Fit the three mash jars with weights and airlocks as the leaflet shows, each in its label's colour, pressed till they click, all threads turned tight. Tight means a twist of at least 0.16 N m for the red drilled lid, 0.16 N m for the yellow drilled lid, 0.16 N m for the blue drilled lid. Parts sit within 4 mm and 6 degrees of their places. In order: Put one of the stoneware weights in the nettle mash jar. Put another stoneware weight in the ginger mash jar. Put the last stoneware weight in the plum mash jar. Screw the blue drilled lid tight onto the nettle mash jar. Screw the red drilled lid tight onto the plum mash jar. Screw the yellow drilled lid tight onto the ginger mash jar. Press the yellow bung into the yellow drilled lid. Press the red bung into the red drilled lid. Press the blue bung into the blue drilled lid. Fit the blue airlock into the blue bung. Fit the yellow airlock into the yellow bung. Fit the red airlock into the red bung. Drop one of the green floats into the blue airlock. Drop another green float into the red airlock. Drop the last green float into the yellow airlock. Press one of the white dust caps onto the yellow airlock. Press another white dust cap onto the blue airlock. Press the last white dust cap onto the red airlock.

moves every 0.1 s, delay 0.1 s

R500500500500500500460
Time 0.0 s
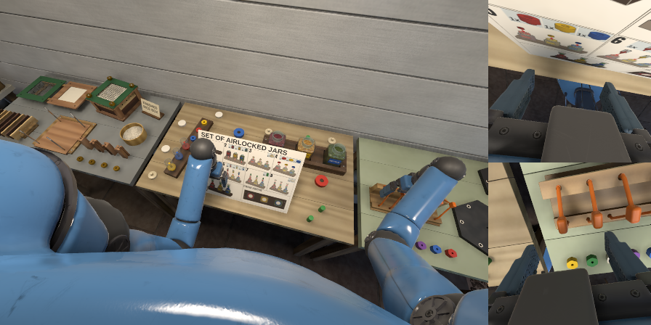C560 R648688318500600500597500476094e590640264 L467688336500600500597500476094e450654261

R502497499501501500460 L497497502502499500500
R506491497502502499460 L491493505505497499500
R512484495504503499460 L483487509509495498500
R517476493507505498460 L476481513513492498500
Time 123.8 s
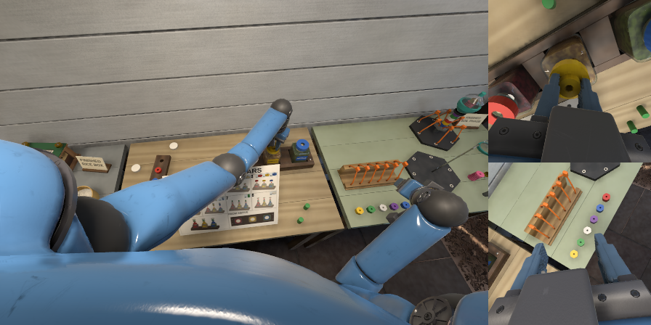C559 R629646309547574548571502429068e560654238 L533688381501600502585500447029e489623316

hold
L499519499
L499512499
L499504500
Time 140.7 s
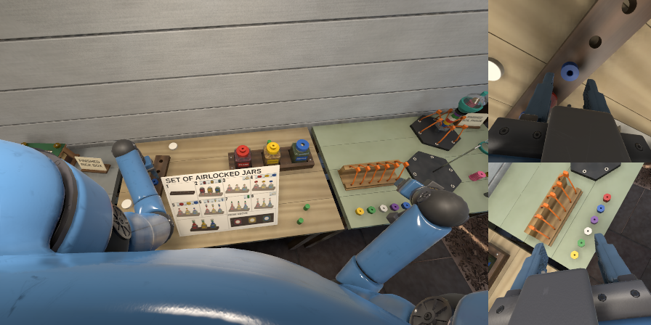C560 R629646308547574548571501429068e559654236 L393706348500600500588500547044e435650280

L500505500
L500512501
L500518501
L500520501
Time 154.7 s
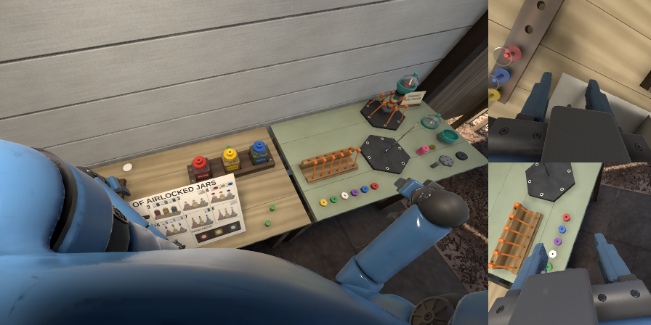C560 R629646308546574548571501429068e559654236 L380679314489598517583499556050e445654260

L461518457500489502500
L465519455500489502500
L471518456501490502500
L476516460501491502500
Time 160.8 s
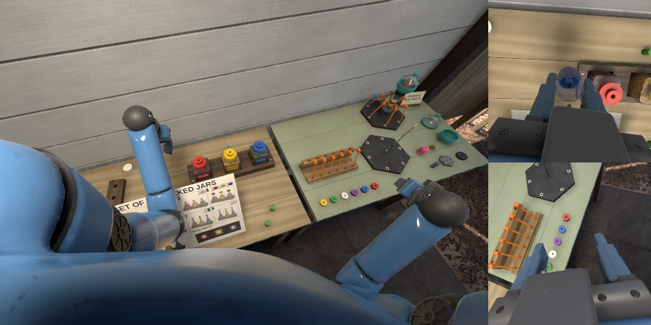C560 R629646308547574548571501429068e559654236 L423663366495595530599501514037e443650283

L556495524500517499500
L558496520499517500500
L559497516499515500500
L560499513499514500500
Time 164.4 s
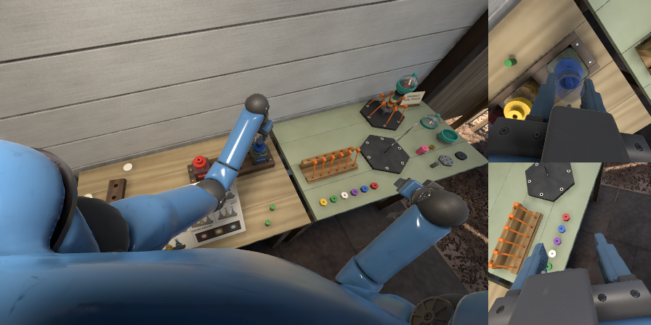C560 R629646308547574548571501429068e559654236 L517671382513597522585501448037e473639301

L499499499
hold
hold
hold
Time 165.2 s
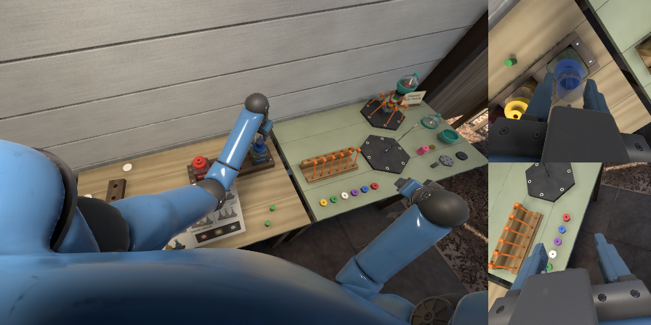C560 R629646308547574548571501429068e559654236 L516671381512597522585501448050e473639301

L500499499
L500493499
L499485500
L491479498500496500500
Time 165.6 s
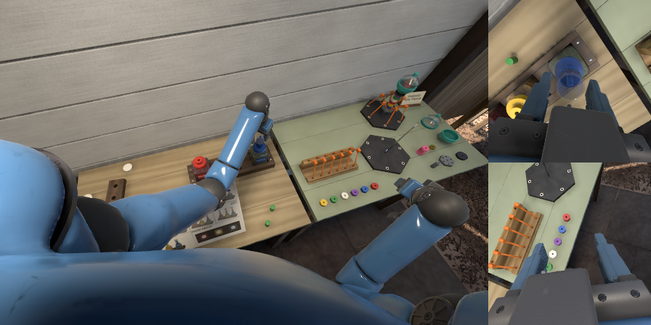C560 R629646308547574548571501429068e559654236 L516669381512597521585501448051e473638302

L479479494501490499500
L461488488501482499500
L446497484502476499500
L441502483502473500500
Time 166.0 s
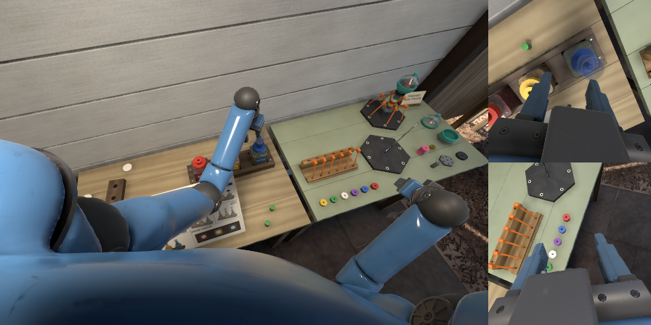C560 R629646308546574548571501429068e559654236 L503662377508596525594501466051e470641299

L441503482502472500500
L441504482502472500500
L441504481502472500500
L442504480503472501500
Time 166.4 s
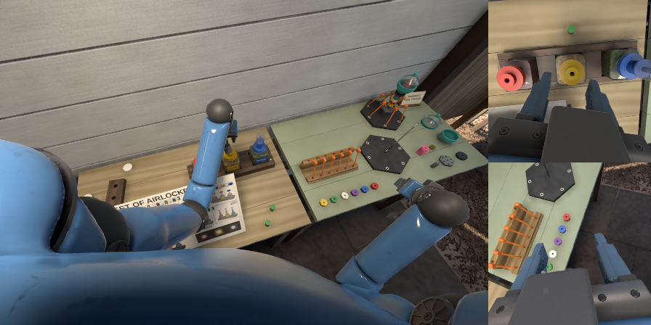C560 R629646308546574548571501429068e559654236 L477663370498595530600500508051e460648288

L441505479503472502500
L441505479502472501500
L441505478502471501500
L441505477501470502500
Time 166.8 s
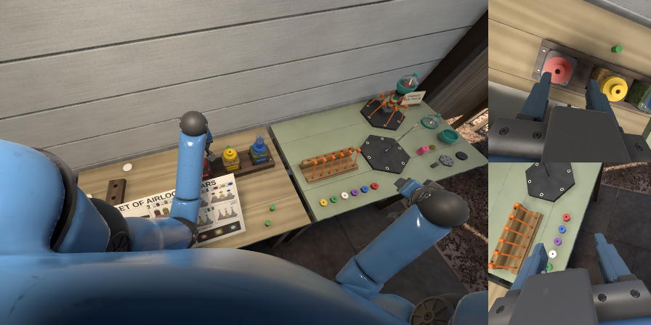C560 R629646308546574548571501429068e559654236 L451665361484594529587499549051e452652277

L442505476501470502500
L443506476501471502500
L443506476501471502500
L443506475501470502500
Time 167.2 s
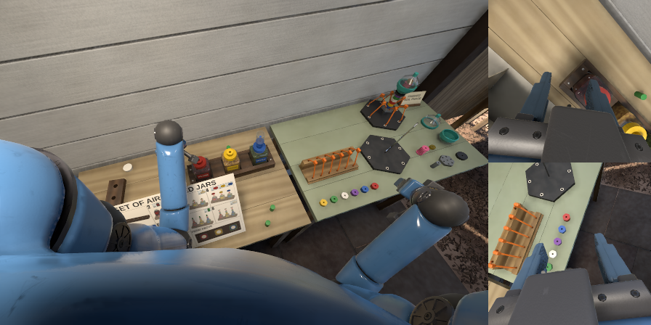C560 R629646308546574548571501429068e559654236 L426668350471593521557500582051e449653269

L443507473500470502500
L444508472500470502500
L446509470500469502500
L448509467500469502500
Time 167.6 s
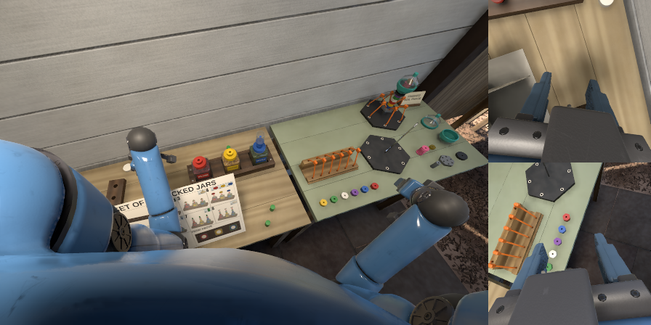C560 R629646308546574548571501429068e559654236 L401671338463593506514499599051e446653267

L450510464499469502500
L453511461499470502500
L458513457500470501500
L463514453500471501500
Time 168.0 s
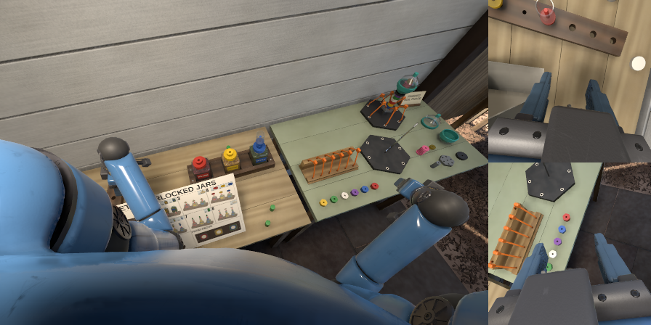C560 R629646308546574548571501429068e559654236 L378676319464592486462500593051e442653267

L467515450499472501500
L472516447499473501500
L477517446499474501500
L483518445498476501500
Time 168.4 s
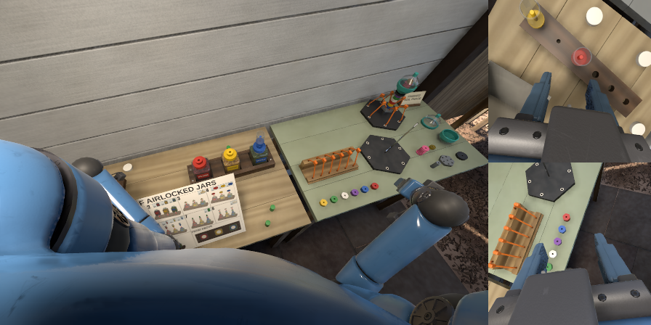C560 R629646308546574548571501429068e559654236 L366682299471592473431500573051e441653265

L486518444498477501500
L490517448499480501500
L493516455499483501500
L496513465498487501500
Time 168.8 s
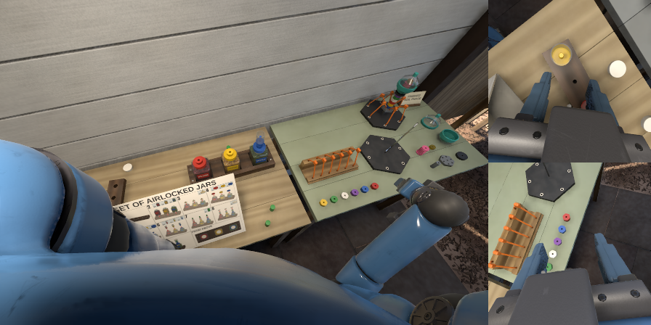C560 R629646308546574548571501429068e559654236 L361690275481591463411500546051e441653261

L498509476499492500500
L499504488499496500500
L500501496
hold
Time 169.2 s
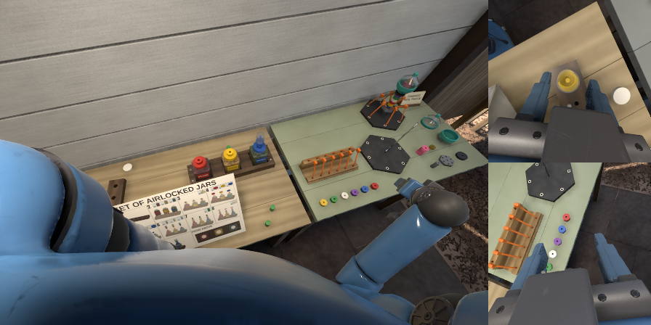C560 R629646308547574548571501429068e559654236 L360693266485590460407500536051e442654260

hold
L499508500
L500517500500500501500
L500520500
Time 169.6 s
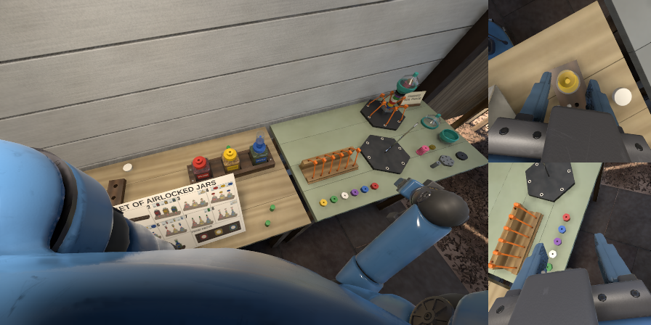C560 R629646308547574548571501429068e559654236 L360696266484590460407500536051e442654260

L500519500
L500515500
L500510500
L500505500
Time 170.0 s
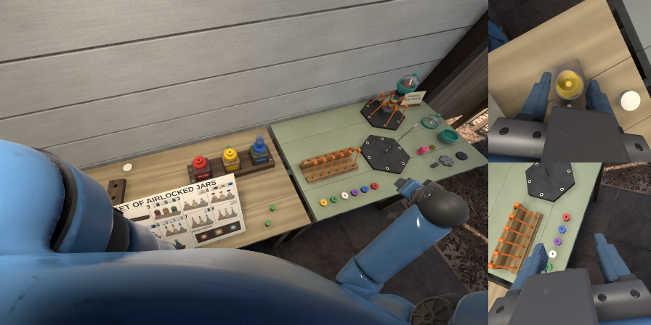C560 R629646308547574548571501429068e559654236 L360704266484590460407500536051e443654259

hold
hold
hold
L500499500499500500476
hold
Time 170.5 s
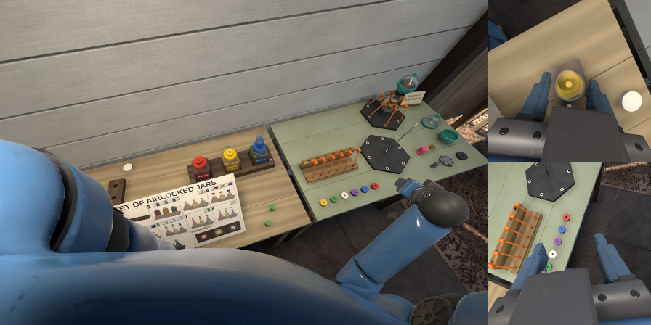C560 R629646308547574548571501429068e559654236 L360704266484590460407500536051e443654259

L500500500
hold
hold
hold
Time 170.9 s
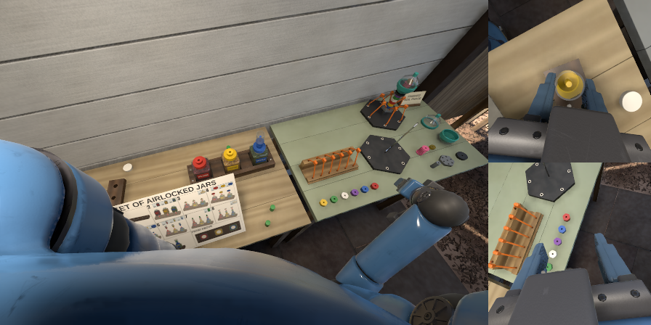C560 R629646308547574548571501429068e559654236 L360704266484590459407500536037e443654259

hold
hold
L500496500
L500489500
L500479503500501500500
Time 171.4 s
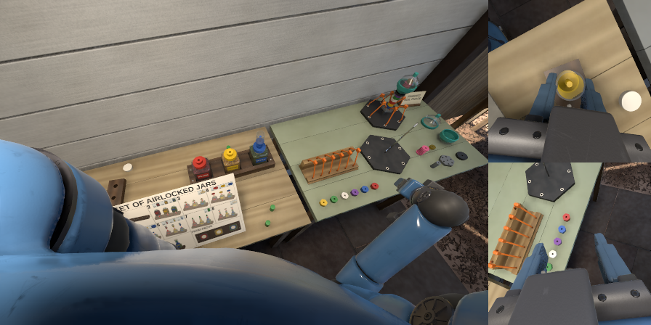C560 R629646308547574548571501429068e559654236 L360703266484590459407500536037e443654259

L501470508500503500500
L502467521501508500500
L504470538501515499500
L507474549500520499500
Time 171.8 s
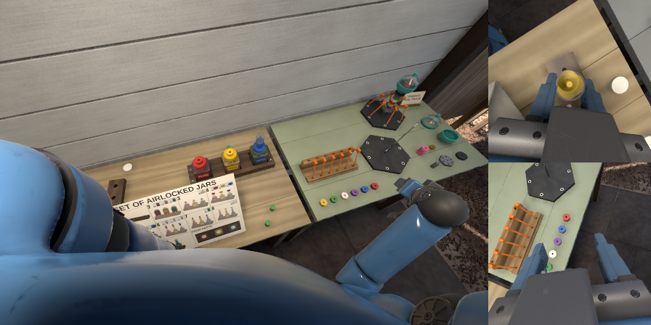C560 R629646308547574548571501429068e559654236 L361688276479590462412500548037e442654261

L510478553500523499500
L513481554501524499500
L516482554501525499500
L521483552501527499500
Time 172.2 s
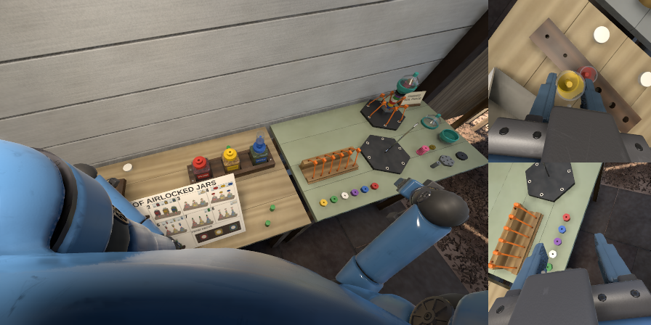C560 R629646308547574548571501429068e559654236 L366680297469590471432500573037e441653263

L526485550500529500500
L532487547500531500500
L537488545501532499500
L540489542501533499500
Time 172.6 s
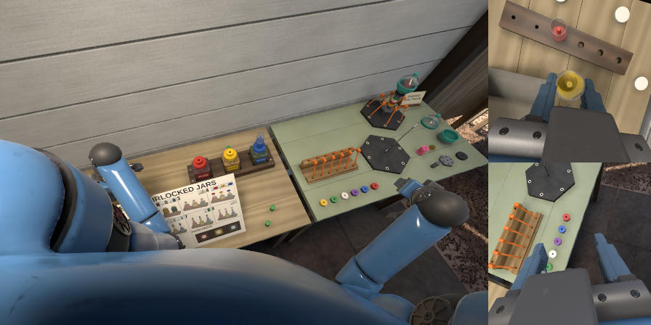C560 R629646308547574548571501429068e559654236 L381673321459591490477500597037e444653266

L543490539500534500500
L546491537500534500500
L548491536500534500500
L549492535500535500500
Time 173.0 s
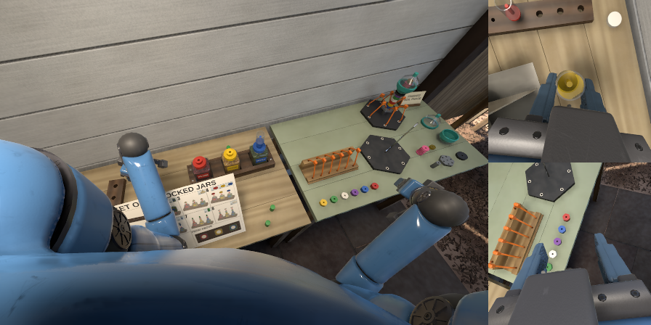C560 R629646308547574548571501429068e559654236 L398669336458590509522501598037e446654264

L551493534500536500500
L552494532501535499500
L553494530501535499500
L555495528500535500500
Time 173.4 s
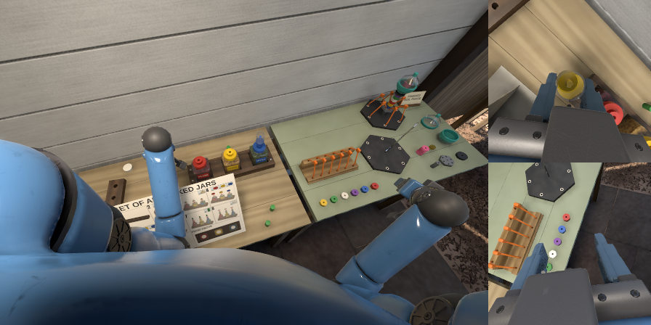C560 R629646308547574548571501429068e559654236 L421666350468590529568501573037e448654265

L556495525500534500500
L557496523501533499500
L558497521501533499500
L559497519500532499500
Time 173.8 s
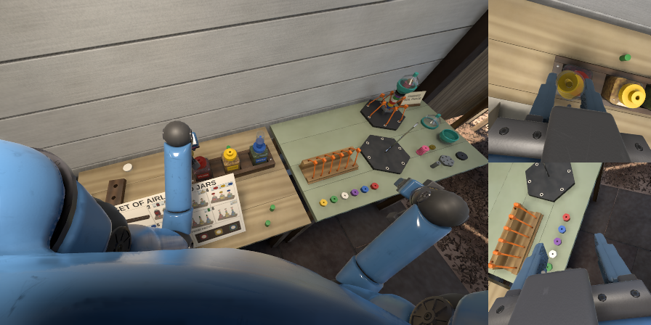C560 R629646308547574548571501429068e559654236 L446664361486590541595501530037e450653268

L560498517500531499500
L557499515501530499500
L551499513501527499500
L542498511500522499500
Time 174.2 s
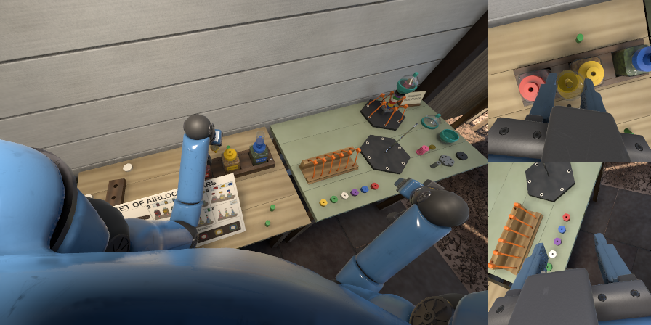C560 R629646308547574548571501429068e559654236 L474663368509590543598501479037e454652276

L530499508500516500500
L518500504500510500500
L507500501
L501499500500501499500
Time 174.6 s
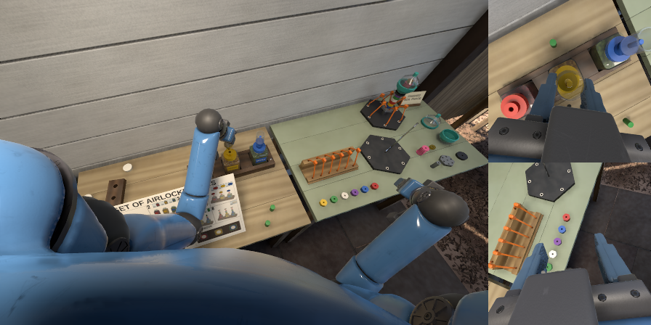C560 R629646308547574548571501429068e559654236 L483662370515590541593501464037e456651280

L500499500
hold
L500504500
L500510500500500499500
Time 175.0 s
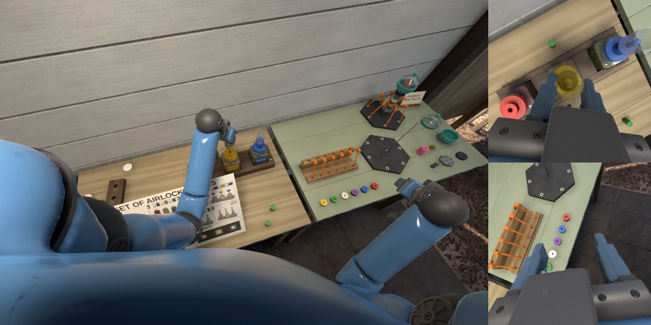C560 R629646308547574548571501429068e559654236 L483663371516590541593500463037e456651280

L500515500
L499516499
L499513499
L500510500
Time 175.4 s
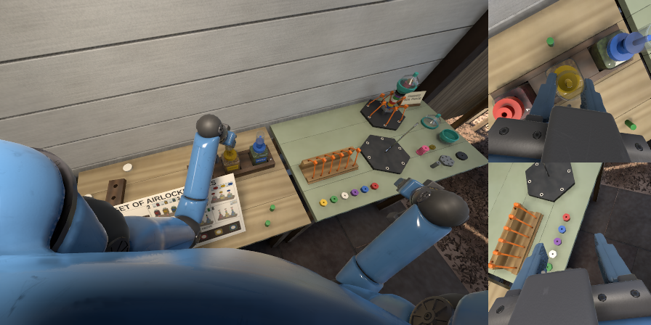C560 R629646308547574548571501429068e559654236 L483669371517590541593499463037e455651277

L500510500
L500511500
L500514499
L500520500
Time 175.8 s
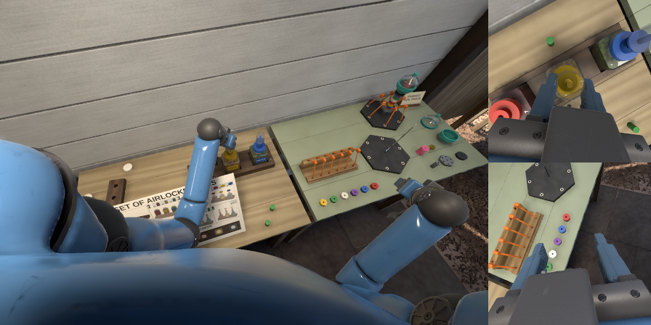C560 R629646309547574548571502429068e559654237 L483672371517589542593499463037e454652277

L500522501
hold
hold
hold
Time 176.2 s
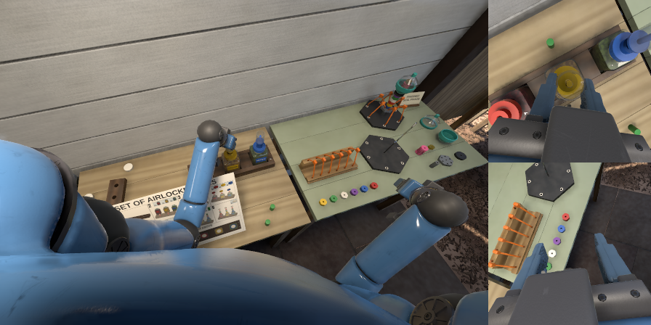C559 R629646309546574548571502429068e559654238 L483672372517588544593500463037e454652277

L500518500
L500510500
L500505501
L500501500
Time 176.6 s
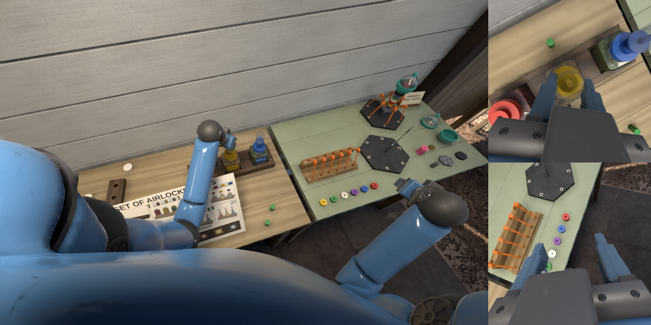C560 R629646308547574548571502429068e559654236 L483672371517589543593500463037e454652275

L500499499
hold
hold
L500499499498500500514
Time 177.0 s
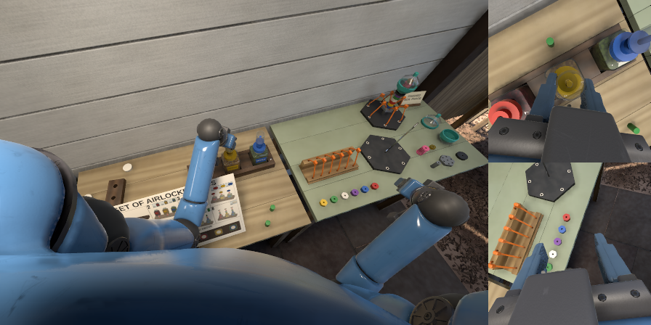C560 R629646308547574548571501429068e559654236 L483672371517589542593499463037e454652275

hold
hold
hold
hold
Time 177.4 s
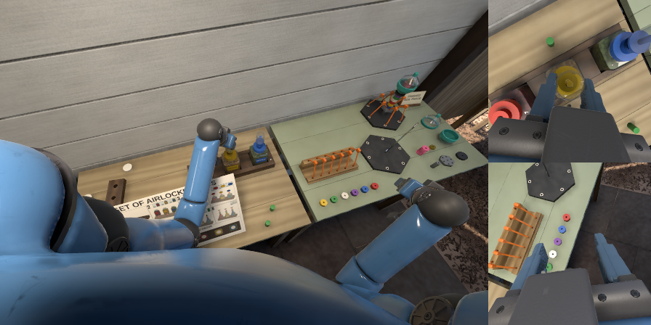C560 R629646308547574548571501429068e559654236 L483672370517589542593499463044e454652275

hold
L500496500
L500489500
L497480499
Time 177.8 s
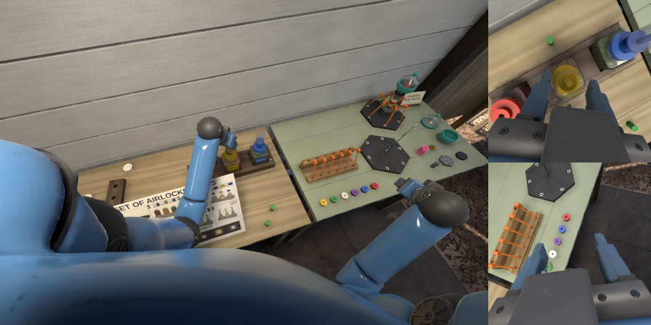C560 R629646308547574548571501429068e559654236 L483670371517590541593499463051e455652277

L493472497500499500500
L481469493501496500500
L464473487501493500500
L452480482500492500500
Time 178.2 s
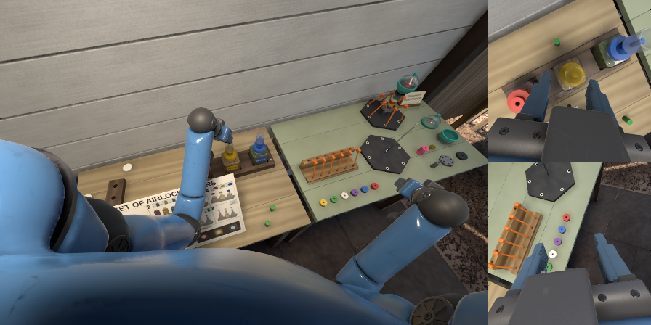C560 R629646308546574548571501429068e559654236 L477658368516589542595499467051e454651279

L447485480500491500500
L446490479500490500500
L446495479500489500500
L446499478500488501500
